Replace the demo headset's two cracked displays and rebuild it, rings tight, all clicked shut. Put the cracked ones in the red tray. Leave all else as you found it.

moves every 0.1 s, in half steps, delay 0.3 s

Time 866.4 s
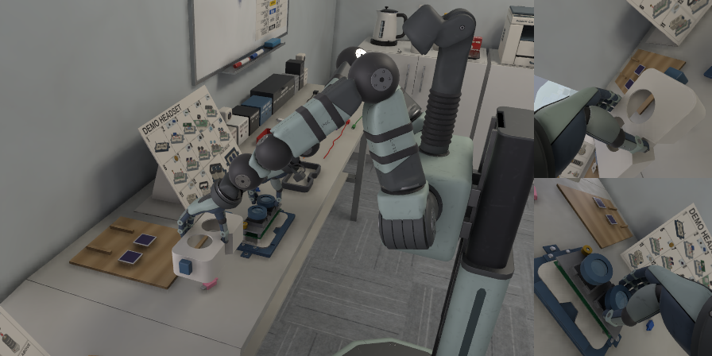C528 R501667533499600500402499519048t513509604i517570605m503571605r489569602e559582574 L469649464500600500593500464074t513504605i518417605m504417605r490417602e548560464

Rt500506500i500498500m500498500r500498500 L509504439e474508491
Rt500514499i500496499m500496499 L509504439e480504471
Rt500519498i500493499m500495499r500499500 L511508439e476506470
L511532441e459518475
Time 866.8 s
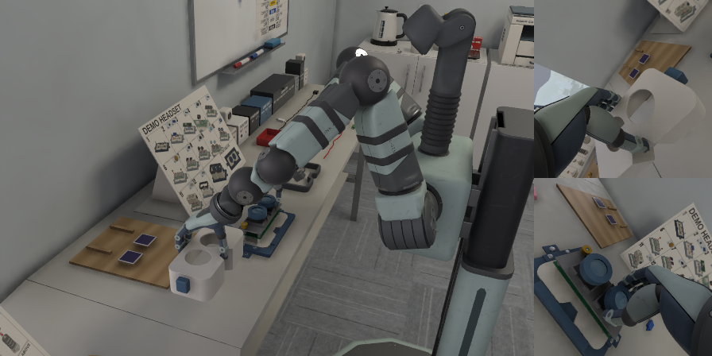C528 R501667533499600500402499519046t513509604i518565606m503570605r489564602e559582574 L470650451499600499593500464074t513504605i518417605m504417605r490417602e544562463

Rt500517497i500491499m500494499 L509558450e445526467
Rr501497500 L504576469e443530466
L504578487e446534473
L504568499
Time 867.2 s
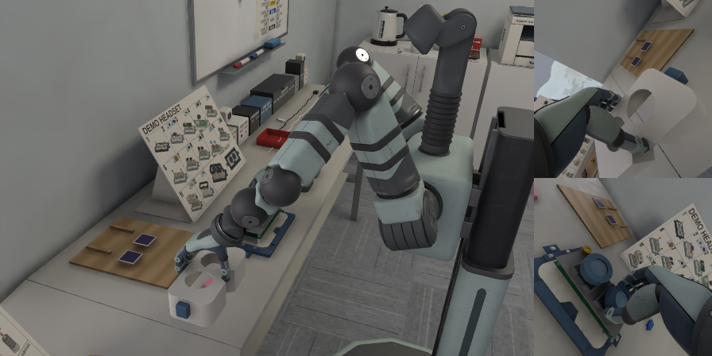C528 R501666533499600500402499519043t513512605i518566605m503569605r489565602e559582574 L472655438499600499593500464074t513504605i518417605m504417605r490417602e539563458

L503550504
L503534504500502500500
L502524502t500487501i500508501m499504500
L502512502t500495501i500503501m500502500r500501500
